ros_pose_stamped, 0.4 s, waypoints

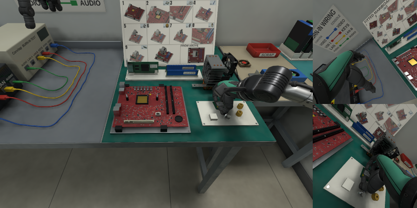R 564 -230 3, 6 3 -100, 99 10 6, 13, tips 17 27 106, 17 67 108, 6 43 71, -10 40 63, -21 39 57. L 571 233 299, 0 0 -100, -100 0 0, 96, tips 15 12 123, 21 -106 124, 4 -106 125, -13 -107 122, -28 -104 102. Base. Camera 190 -2 402, 70 -2 -72, -2 -100 1
right_pose: {position: {x: 0.5639, y: -0.2301, z: 0.0032}, orientation: {x: 0.669, y: 0.742, z: 0.031, w: 0.011}}
right_gripper: {position: 0.0132}
right_thumb: {thumb_x: 0.0172, thumb_y: 0.0268, thumb_z: 0.1060}
right_index: {index_x: 0.0174, index_y: 0.0667, index_z: 0.1078}
right_middle: {middle_x: 0.0064, middle_y: 0.0434, middle_z: 0.0714}
right_ring: {ring_x: -0.0098, ring_y: 0.0401, ring_z: 0.0632}
right_little: {little_x: -0.0209, little_y: 0.0393, little_z: 0.0570}
left_pose: {position: {x: 0.5714, y: 0.2330, z: 0.2987}, orientation: {x: 0.707, y: -0.707, z: 0.000, w: 0.000}}
left_gripper: {position: 0.0960}
left_thumb: {thumb_x: 0.0151, thumb_y: 0.0120, thumb_z: 0.1231}
left_index: {index_x: 0.0211, index_y: -0.1057, index_z: 0.1242}
left_middle: {middle_x: 0.0040, middle_y: -0.1062, middle_z: 0.1253}
left_ring: {ring_x: -0.0125, ring_y: -0.1069, ring_z: 0.1215}
left_little: {little_x: -0.0281, little_y: -0.1044, little_z: 0.1022}
base: {forward: 0.0000, left: 0.0000, turn_left: 0.000}

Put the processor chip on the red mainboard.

right_pose: {position: {x: 0.5603, y: -0.2293, z: 0.0167}, orientation: {x: 0.605, y: 0.796, z: 0.028, w: 0.010}}
right_gripper: {position: 0.0000}
right_thumb: {thumb_x: 0.0172, thumb_y: 0.0326, thumb_z: 0.1039}
right_index: {index_x: 0.0185, index_y: 0.0595, index_z: 0.1047}
right_middle: {middle_x: 0.0064, middle_y: 0.0434, middle_z: 0.0674}
right_ring: {ring_x: -0.0098, ring_y: 0.0402, ring_z: 0.0592}
right_little: {little_x: -0.0209, little_y: 0.0400, little_z: 0.0536}
left_pose: {position: {x: 0.5717, y: 0.2332, z: 0.2985}, orientation: {x: 0.707, y: -0.707, z: 0.000, w: 0.000}}
base: {forward: 0.0000, left: 0.0001, turn_left: 0.000}
